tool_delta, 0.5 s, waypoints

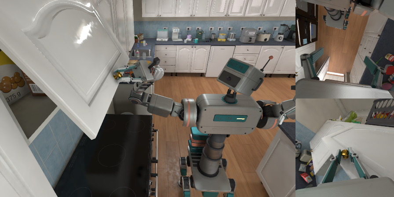R -110 276 606, -55 -29 -78, -36 -76 54, 28. L 750 581 653, 0 100 0, 100 0 -5, 144. Camera 1954, -1 54 84, 100 1 0

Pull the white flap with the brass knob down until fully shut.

R372517549488511467472 L501498499500500500500
